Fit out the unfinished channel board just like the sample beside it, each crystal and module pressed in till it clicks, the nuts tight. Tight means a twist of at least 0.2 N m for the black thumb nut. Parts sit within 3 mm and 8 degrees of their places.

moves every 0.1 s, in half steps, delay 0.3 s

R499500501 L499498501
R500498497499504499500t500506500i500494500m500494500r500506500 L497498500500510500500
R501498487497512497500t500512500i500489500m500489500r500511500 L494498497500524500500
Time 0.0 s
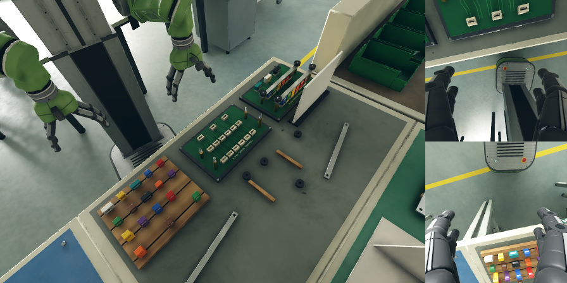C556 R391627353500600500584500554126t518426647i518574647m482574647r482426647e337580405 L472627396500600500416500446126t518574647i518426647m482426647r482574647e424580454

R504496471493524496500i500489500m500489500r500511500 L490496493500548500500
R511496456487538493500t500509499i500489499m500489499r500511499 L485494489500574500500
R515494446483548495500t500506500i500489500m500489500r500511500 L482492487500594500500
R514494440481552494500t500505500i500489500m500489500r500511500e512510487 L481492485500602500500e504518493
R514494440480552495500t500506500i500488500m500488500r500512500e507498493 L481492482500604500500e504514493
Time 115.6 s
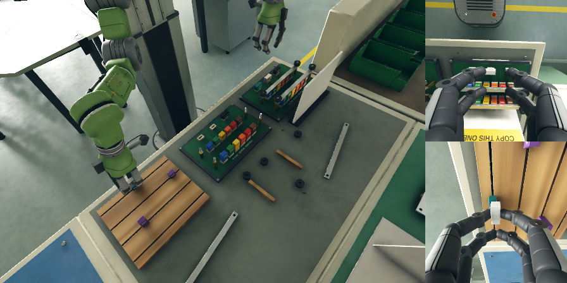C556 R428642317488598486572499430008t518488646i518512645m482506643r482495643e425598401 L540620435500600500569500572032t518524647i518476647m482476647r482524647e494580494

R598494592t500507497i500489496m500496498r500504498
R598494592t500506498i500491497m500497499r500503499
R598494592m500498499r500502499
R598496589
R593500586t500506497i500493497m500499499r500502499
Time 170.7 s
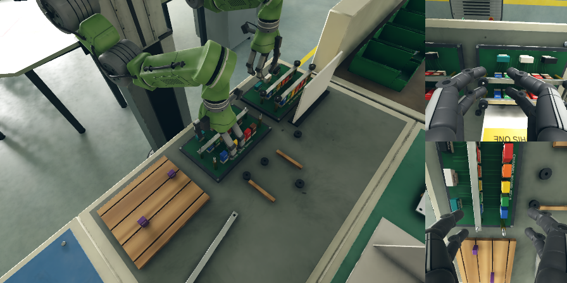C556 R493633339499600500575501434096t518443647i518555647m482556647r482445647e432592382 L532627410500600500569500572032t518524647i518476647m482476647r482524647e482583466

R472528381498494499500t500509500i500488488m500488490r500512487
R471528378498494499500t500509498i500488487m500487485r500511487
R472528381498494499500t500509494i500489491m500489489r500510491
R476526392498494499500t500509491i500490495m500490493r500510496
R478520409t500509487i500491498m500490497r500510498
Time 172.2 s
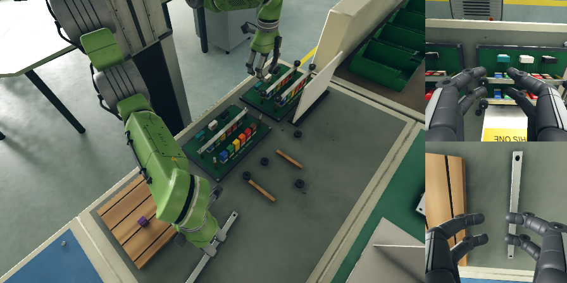C556 R480647283500600500581500441028t518477631i518521631m482520630r482480631e441584349 L532627410500600500569500572032t518524647i518476647m482476647r482524647e482583466

R500496503r500497501
Rm500503501
hold
hold
B504500500
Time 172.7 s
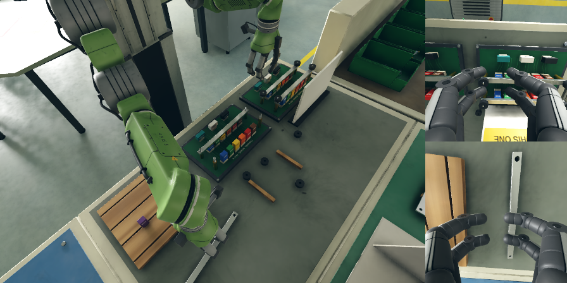C556 R481647283500600500581500441023t518480630i518519630m482519630r482481630e441584349 L532627410500600500569500572032t518524647i518476647m482476647r482524647e482583466

B513500500
B523499500
B527499500
R507506495 B522499500
hold
hold
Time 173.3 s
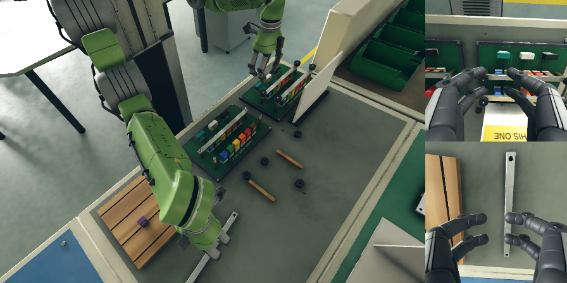C556 R483646280500600499581499441024t518480631i518520630m482520630r482480630e445584346 L534627407500600500569500572032t518524647i518476647m482476647r482524647e485583462

hold
hold
hold
hold
hold
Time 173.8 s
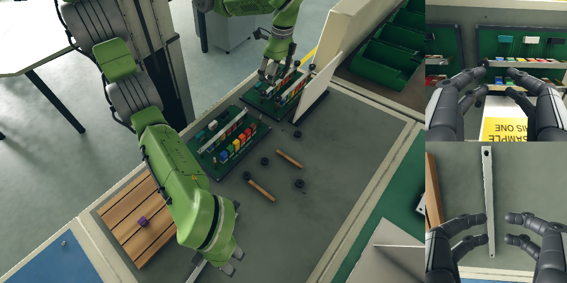C556 R488647275500600500581500441024t518480631i518520630m482520630r482480630e448585342 L539627402500600500569500572032t518524647i518476647m482476647r482524647e489583459

hold
hold
hold
R488518506
R486544502
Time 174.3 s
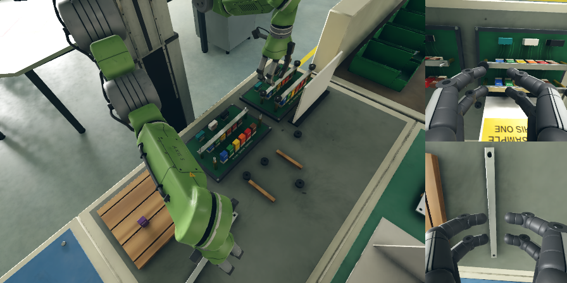C556 R489648275500600500581500441024t518480631i518520630m482520630r482480630e449584342 L540627402500600500569500572032t518524647i518476647m482476647r482524647e489583458

R489556501
R496548499500502500500
R499534502
R499516502
R496506505
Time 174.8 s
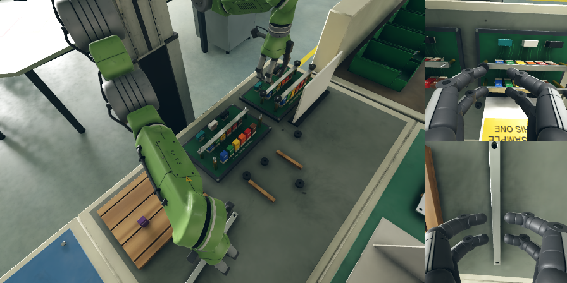C556 R486655275500600500581500441024t518480631i518520630m482520630r482480630e448585342 L539627403500600500569500572032t518524647i518476647m482476647r482524647e489583458

hold
Ri500500501
L500500500
Rt500503501i500498501m500498501r500502501
Rt500505501i500496501m500496501r500505501
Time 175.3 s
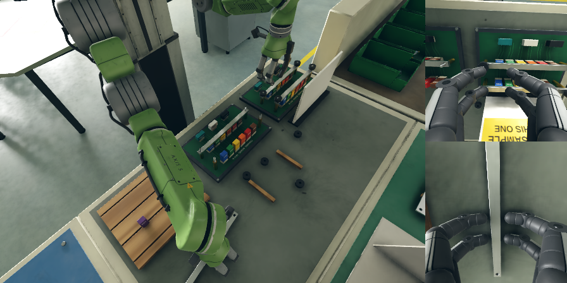C556 R486659275500600500580500440023t518481630i518520630m482520630r482480630e448586342 L539627403500600500569500572032t518524647i518476647m482476647r482524647e489583458

Ri500495500m500495500r500505500
Rt500503500i500495500m500495500r500505500
Rt500503500i500495500m500495500r500505500
Ri500495500m500495500r500505500
Rt501500500i500495500m500500501r500500501
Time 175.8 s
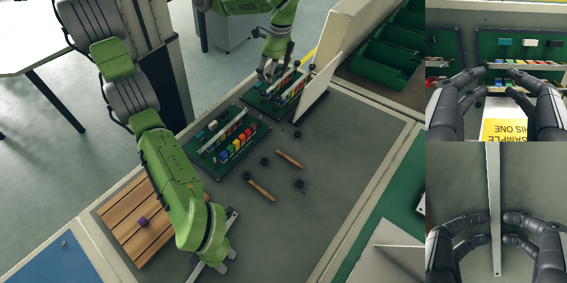C556 R486659275500600500580500440018t518484631i518518631m482517631r482483631e448586342 L539627403500600500569500572032t518524647i518476647m482476647r482524647e489583458

Rt500505496i500489494m500489494r500511494
Rt500513490i500479484m500478484r500522484
Rt500519485i500472476m500471475r500530475
R499498504t500518487i500473478m500472477r500529477
R499486504i500473479m500472479
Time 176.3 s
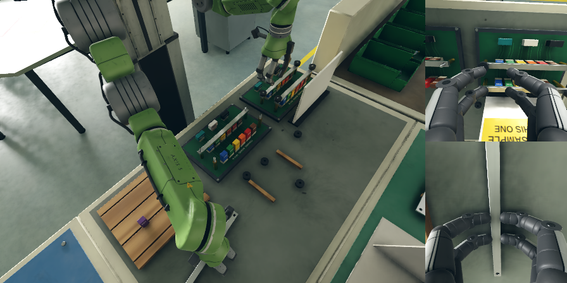C556 R486659275500600500580500440010t519486630i518512631m482513631r482486631e448586342 L539627403500600500569500572032t518524647i518476647m482476647r482524647e489583458

R501470508
R508452532m500472478
R517442562500502500500
R525446594500504500500
R532456612500506500500
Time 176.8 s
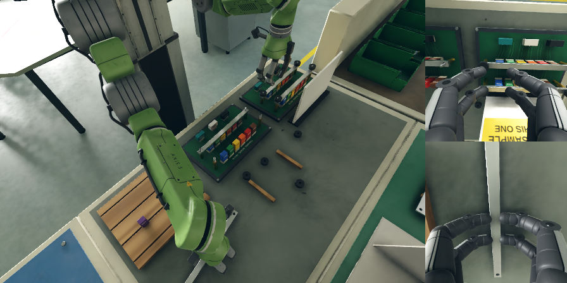C556 R486657276500600500580500440009t518487629i518512630m482512630r482487630e448586343 L539627402500600500569500572032t518524647i518476647m482476647r482524647e489583458

R535464620502506501500
R535466620503506500500
R535466620503506500500
R535468620502506501500
R537466621502506501500
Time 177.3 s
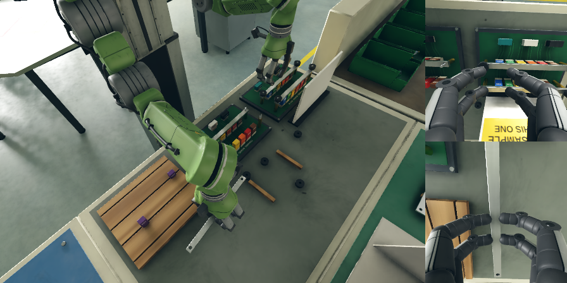C556 R493645299500600499578499437009t518487629i518512630m482512630r482487630e444592359 L539627403500600500569500572032t518524647i518476647m482476647r482524647e489583458

R536466623503506500500
R534470621503506500500
R532478614503506500500
R528494596503506500500
R520508575
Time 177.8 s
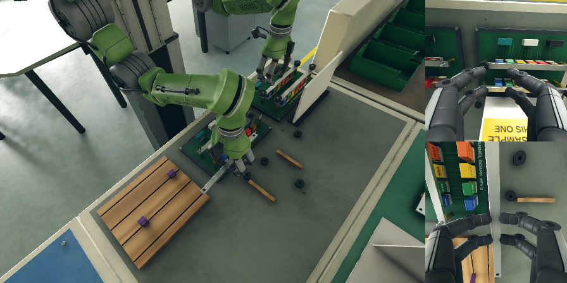C556 R502636330500600499574499433009t518487629i518512630m482512630r482487630e440594372 L539627402500600500569500572032t518524647i518476647m482476647r482524647e489583458

R511518544
R504518518
R499512504
hold
hold
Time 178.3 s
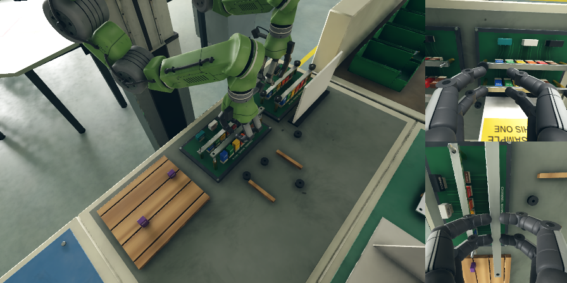C556 R508635352500600499572499431009t518487629i518512630m482512630r482487630e439595378 L539627403500600500569500572032t518524647i518476647m482476647r482524647e489583458

hold
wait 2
R496498499
hold
R497500500
hold
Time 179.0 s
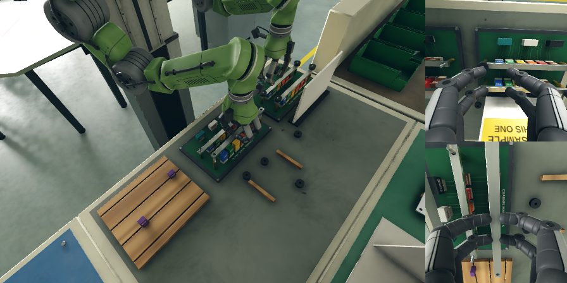C556 R509637352500600500572500431009t518487629i518512630m482512630r482487630e439595378 L539627403500600500569500572032t518524647i518476647m482476647r482524647e489583458

hold
R500506500500502500500
R500514500500504500500
R499516502
R497512500
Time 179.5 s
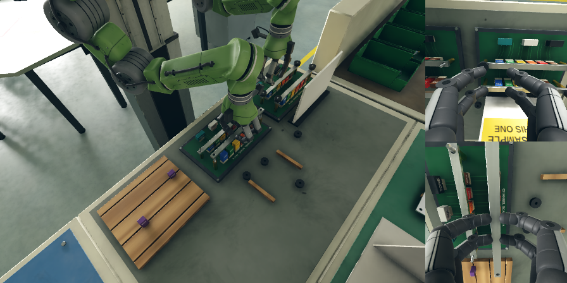C556 R508637352500600500572500431009t518487629i518512630m482512630r482487630e439596378 L539627403500600500569500572032t518524647i518476647m482476647r482524647e489583458

hold
hold
R499498502
hold
R499500502
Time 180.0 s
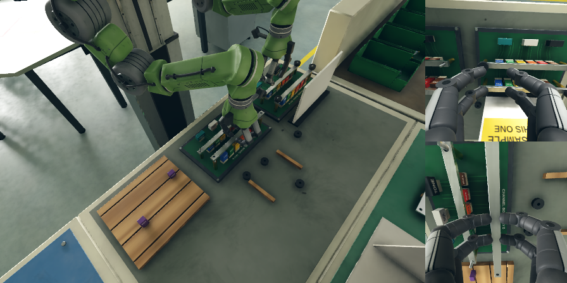C556 R508641352500600500571500429009t518487629i518512630m482512630r482487630e438597378 L539627403500600500569500572032t518524647i518476647m482476647r482524647e489583458

R499510502
R499518502
R497520500
R497514500
R497508500
R499502502
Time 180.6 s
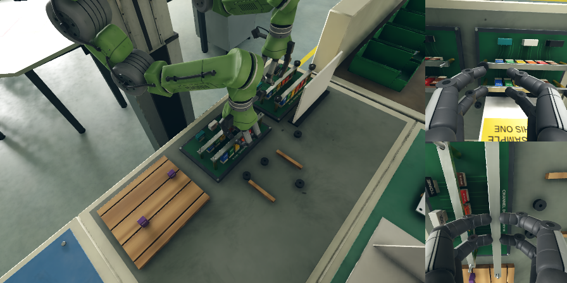C556 R509643352500600500571500429009t518487629i518512630m482512630r482487630e438597378 L539627403500600500569500572032t518524647i518476647m482476647r482524647e489583458

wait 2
Rt501514491i500478484m500477484r500523484
Rt500505498i500491496m500491496r500509496
Rt500499500i500500501m500500501r500500501
Rt500498500i500501500m500501500r500499500
Rt500498500i500502500m500502500r500498500
Rt500498499i500502499m500502499r500498499
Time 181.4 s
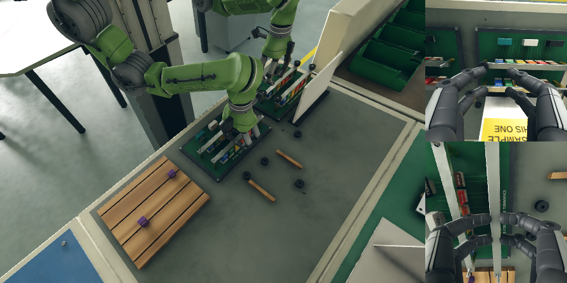C556 R509645352500600500571500429009t518487630i518512630m482512630r482487630e438598378 L539627403500600500569500572032t518524647i518476647m482476647r482524647e489583458

Rt500495500i500506500m500506500r500495500
Ri500507500m500507500r500495500
Rt500497501i500505501m500505501
Rm500502500
R499494502
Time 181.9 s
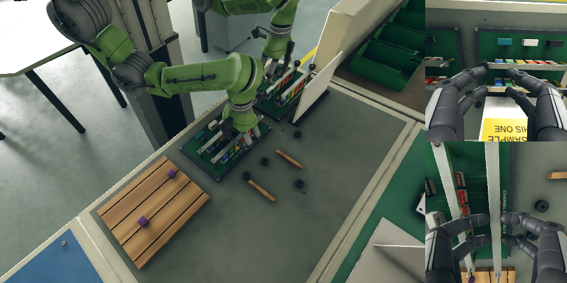C556 R509645352500600500571500429018t518482630i518516630m482517630r482483630e438598378 L539627403500600500569500572032t518524647i518476647m482476647r482524647e489583458

R499482502
R497464500
R497440500
R499422502
R499432502
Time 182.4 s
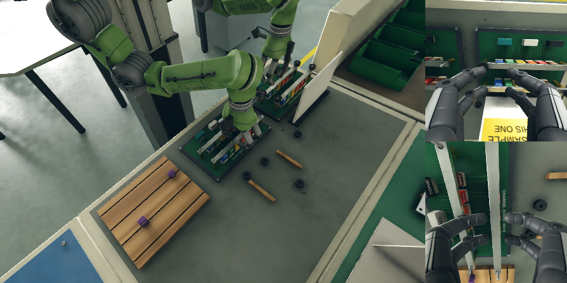C556 R509642352500600500571500429024t518480631i518520631m482520630r482480630e438597378 L539627403500600500569500572032t518524647i518476647m482476647r482524647e489583458

R499454502
R499478502
R500492500
hold
hold
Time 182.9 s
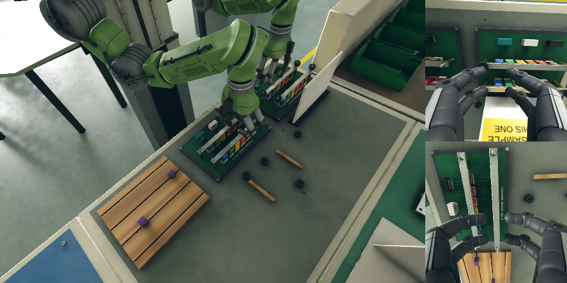C556 R508627352501600500571499429024t518480631i518520631m482520630r482480630e440592377 L539627403500600500569500572032t518524647i518476647m482476647r482524647e489583458

hold
Rt500494506i500506506m500506506r500494506
Rt500480514i500523515m500523515r500477515
Rt501461517i500542517m500542517r500458517
Rt501455510i500547509m500547510r500453510
Rt501469503
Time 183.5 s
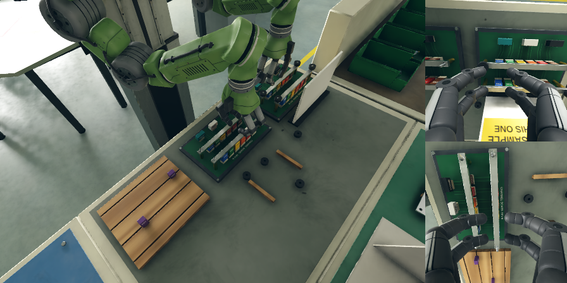C556 R509627352500600500571500429026t518479632i518521632m482521631r482479631e441591377 L539627403500600500569500572032t518524647i518476647m482476647r482524647e489583458

Rt500482498i500517498m500517498r500483498
hold
hold
R479498494t500504500i500497500m500498500r500503500 L496496486500488500500
R454498484t500513500i500491500m500492500r500509500 L494494465500474500500
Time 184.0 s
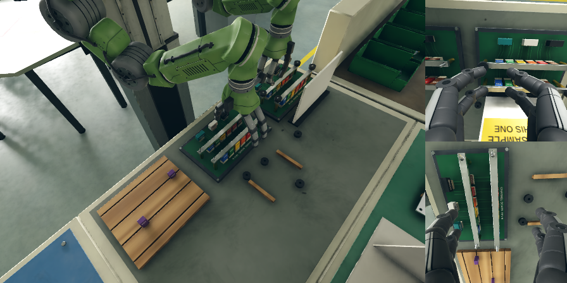C556 R509627352500600500571500429126t519430647i518572647m482572647r482428647e441591377 L539627402500600500569500572032t518524647i518476647m482476647r482524647e489583458

R421500468t500513500i500488500m500488500r500512500 L489500430500450500500
R395500458t500510500i500489500m500489500r500511500 L483508400500428500500
R388500455t500506500i500490500m500489500r500511500 L480516377498412499500
R400500459i500489500m500489500r500511500 L479520369498404499500
R428500471t500504500i500489500m500489500r500511500 L480522367498402499500
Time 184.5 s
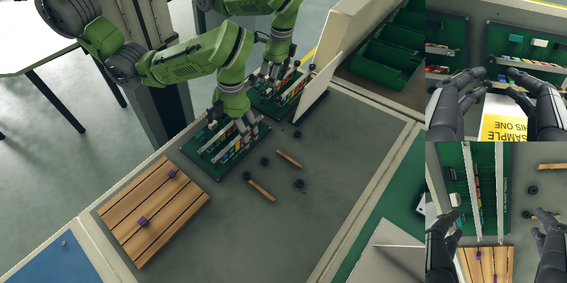C556 R500627348501600500571500429112t519438647i518566647m482566647r482435647e434592379 L538627395500600501554500584031t518524647i518476647m482476647r482524647e493581454

R457500484t500505500i500490500m500489500r500511500 L481524370496404499500e528486403
R479500494t500507500i500489500m500489500r500511500 L482528374496408499500e523488403
Rt500508500i500489500m500489500r500511500 L484532385496414499500
R499500502499502502500t500508500i500489500m500489500r500511500 L487538410496432499500
Rt500508500i500489500m500488500r500512500 L490544441497454498500
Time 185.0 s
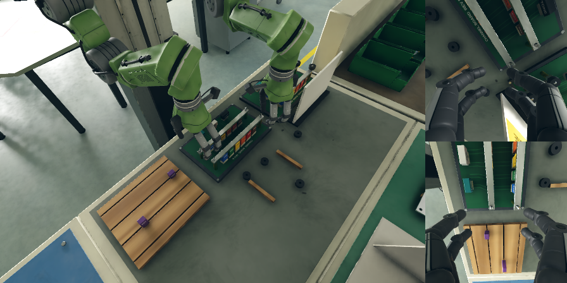C556 R479627339501600500571499429091t519445647i518552647m482551647r482449647e422591385 L534632365500600502482498598031t518524647i518476647m482476647r482524647e503577431

Rt500508500i500488500m500488500r500512500 L494540472497476498500
Rt500508500i500488500m500488500r500512500 L498528493
Rt500511500i500493500m500494500r500506500 L500514503
Rt500512500i500494500m500494500r500506500
Rt500512500i500496500
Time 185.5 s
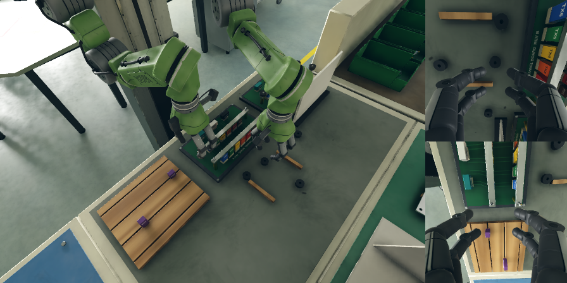C556 R478627338500600500570500429061t518458647i518535647m482534647r482467647e422591385 L531643341500600502429499570031t518524647i518476647m482476647r482524647e506574413

Rt500504499i500491498m500491498r500509498 L499500502499500502500
Rt500515495i500475491m500476491r500523491
Rt500503499i500496499m500497499r500503499
Rt500501501i500506502m500506502r500493502
hold
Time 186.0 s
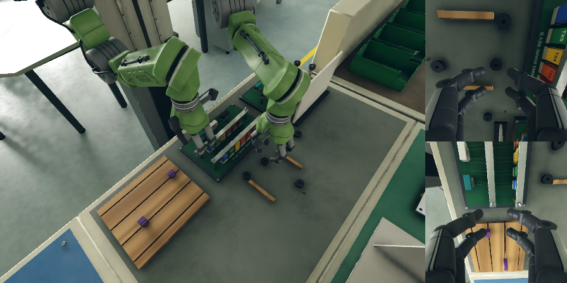C556 R478627339500600500570500429035t518473647i518524647m482524647r482477647e422591385 L531645341500600500428500570031t518524647i518476647m482476647r482524647e506575414

R499498504i500508502m500508502r500492502 L500496503
hold
L500498503
hold
hold
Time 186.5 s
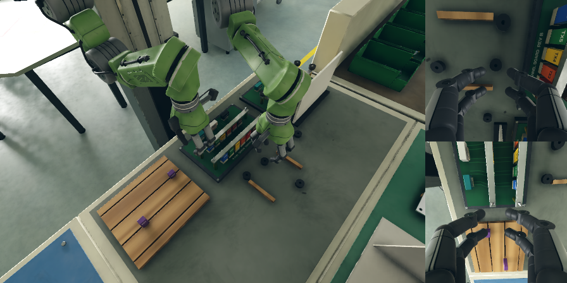C556 R478627339500600500570500429031t518476647i518523647m482523647r482477647e422591385 L531645341500600500428500570031t518524647i518476647m482476647r482524647e506575414

hold
L500518503
L500536503
L500542503
L502536501
L500526503
L500514503
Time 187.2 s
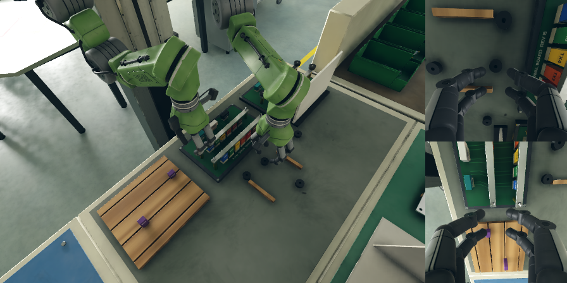C556 R478627339500600500570500429032t518476647i518524647m482524647r482476647e422591385 L531647341500600500428500570031t518524647i518476647m482476647r482524647e506576413

hold
L499500502
hold
hold
Lt500497500i500503500m500503500r500497500
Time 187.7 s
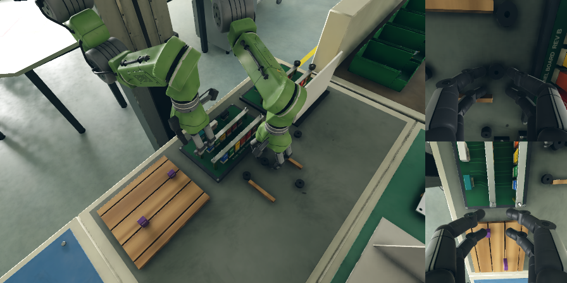C556 R478627339500600500570500429032t518476647i518524647m482524647r482476647e422591385 L531655341500600500428500570031t518524647i518476647m482476647r482524647e507577413

Lt500495500i500505500m500505500r500495500
L499500502t500495500i500505500m500505500r500495500
Lt500495500i500505500m500505500r500495500
L499498502t500495500i500505500m500505500r500495500
Lt500497499i500505498m500505498r500495498
Lt500494497i500511495m500510496r500490496
